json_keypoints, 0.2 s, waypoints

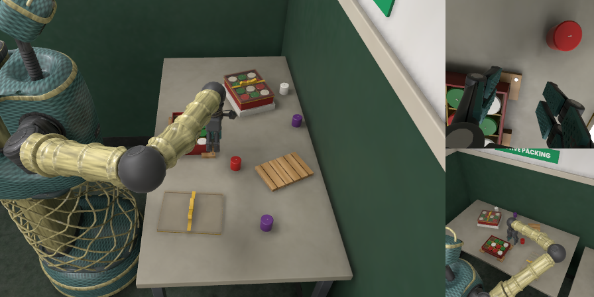R 655 -15 91, 0 0 -100, -7 -100 0, 62. Base. Camera 698 -1057 1098, -1 71 -71, 100 2 1
{"arm": {"points": [655.4, -14.7, 210.9, 658.0, 26.0, 90.9, 652.6, -55.4, 90.9]}, "base": [0.0, 0.0, 0.000]}

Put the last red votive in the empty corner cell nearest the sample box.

{"arm": {"points": [697.4, -40.5, 207.0, 702.5, 0.2, 87.1, 694.3, -80.9, 87.0]}, "base": [0.2, 0.0, 0.000]}
